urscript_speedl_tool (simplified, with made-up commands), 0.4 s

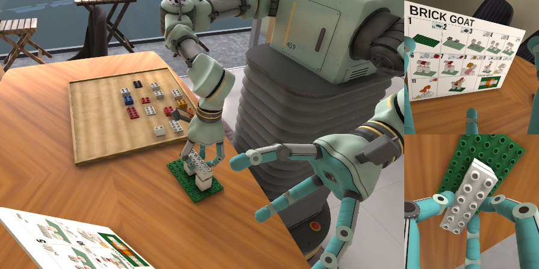R 22 528 508, -6 100 -2, 84 7 53, 29, tips 0 -32 147, 16 10 144, -13 10 144. L 100 296 195, -83 39 -41, -54 -76 36, 142, tips 0 82 147, 71 -41 147, -71 -41 147. Base. Camera 1345, 3 65 76, 100 -4 0

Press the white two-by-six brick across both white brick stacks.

right: speedl(in_tool([0.005, -0.002, 0.008, 0.00, 0.00, 0.00]), a=5)
right: rq_move(231)
right: set_thumb([0.000, 0.000, 0.000])
right: set_index([0.000, 0.000, 0.000])
right: set_middle([0.000, 0.000, 0.000])
left: speedl(in_tool([0.000, 0.000, 0.000, 0.00, 0.00, 0.00]), a=5)
left: rq_move(0)
left: set_thumb([0.000, 0.000, 0.000])
left: set_index([0.000, 0.000, 0.000])
left: set_middle([0.000, 0.000, 0.000])
set_base([0.000, 0.000, 0.000])
